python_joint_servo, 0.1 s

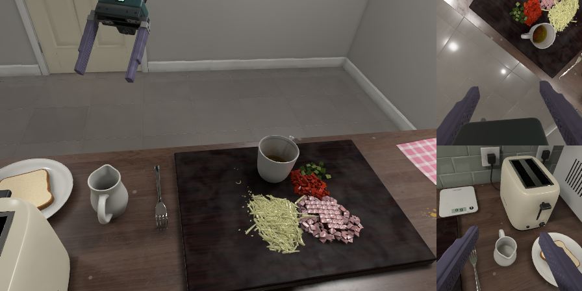R joints -24 48 19 114 20 -46 -143, 380 -444 293, 78 -28 -56, -34 -94 0, 80. L joints 88 18 -66 104 94 -103 132, 295 13 429, 0 -16 -99, 71 -69 11, 80. Torso joints 857. Camera 881 -352 578, -71 17 -69, 17 98 7
right.servo_j([-0.417, 0.831, 0.325, 1.987, 0.357, -0.807, -2.495])
right.gripper.move(0.080)
left.servo_j([1.530, 0.320, -1.160, 1.816, 1.643, -1.802, 2.298])
left.gripper.move(0.080)
torso.move(0.857)

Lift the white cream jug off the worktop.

right.servo_j([-0.412, 0.826, 0.319, 1.984, 0.350, -0.806, -2.494])
left.servo_j([1.526, 0.321, -1.162, 1.818, 1.640, -1.800, 2.298])
torso.move(0.855)
